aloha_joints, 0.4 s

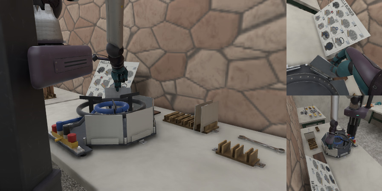R joints 22 60 22 96 9 -11 -38, 631 -8 972, 5 0 -100, 98 18 5, 0, tips 15 40 124, 23 53 125, 6 52 125, -10 43 56, -22 42 51. Torso joints 882. Base. Camera -470 -367 1189, 96 20 -22, 20 -98 -2
[0.388, 1.045, 0.382, 1.679, 0.165, -0.200, -0.656, 0.00, 0.015, 0.040, 0.124, 0.023, 0.053, 0.125, 0.006, 0.052, 0.125, -0.010, 0.043, 0.056, -0.022, 0.042, 0.051, 0.882, 0.000, 0.000, 0.000]

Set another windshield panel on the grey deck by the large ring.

[0.390, 1.053, 0.380, 1.680, 0.154, -0.189, -0.663, 0.01, 0.016, 0.054, 0.119, 0.022, 0.045, 0.121, 0.005, 0.044, 0.120, -0.010, 0.043, 0.056, -0.022, 0.042, 0.051, 0.882, 0.000, 0.000, 0.000]
